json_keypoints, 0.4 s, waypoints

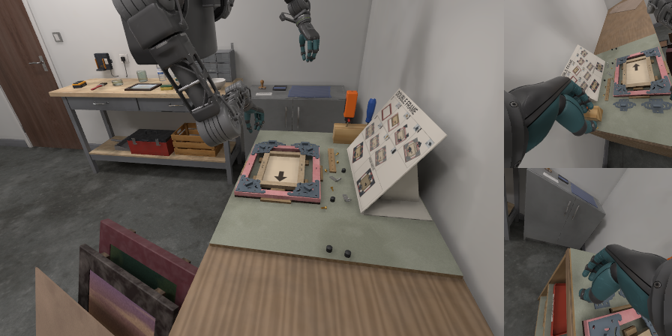R 162 242 922, 0 1 -100, 50 87 1, 25, tips 15 27 124, 24 67 125, 7 67 125, -10 40 66. L 379 400 1197, 1 0 -100, -58 82 0, 25, tips 15 -27 124, 23 -66 126, 6 -67 126, -10 -40 66. Base. Camera 399 -858 1392, -19 83 -52, 98 20 -5
{"right": {"points": [161.6, 240.5, 1041.5, 150.4, 222.6, 921.3, 173.0, 261.7, 921.8], "thumb": [15.4, 26.7, 124.0], "index": [24.0, 66.7, 125.4], "middle": [6.6, 67.0, 125.3], "ring": [-10.0, 40.2, 65.7]}, "left": {"points": [378.1, 400.3, 1316.6, 366.1, 418.7, 1196.6, 391.9, 382.1, 1196.7], "thumb": [14.8, -26.9, 124.1], "index": [23.4, -66.4, 125.5], "middle": [5.9, -67.0, 125.7], "ring": [-10.1, -40.4, 66.1]}, "base": [0.0, 0.0, 0.000]}

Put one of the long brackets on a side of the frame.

{"right": {"points": [206.4, 238.4, 1049.5, 199.1, 217.8, 929.4, 212.8, 261.2, 929.7], "thumb": [15.3, 26.8, 124.1], "index": [24.1, 67.2, 125.5], "middle": [6.5, 67.4, 125.5], "ring": [-10.0, 40.2, 65.8]}, "left": {"points": [378.0, 400.4, 1316.5, 365.8, 419.0, 1196.4, 391.9, 382.0, 1196.6], "thumb": [15.2, -26.8, 124.8], "index": [23.4, -67.0, 125.9], "middle": [6.0, -67.1, 125.7], "ring": [-10.1, -40.3, 66.3]}, "base": [0.0, 0.1, 0.000]}
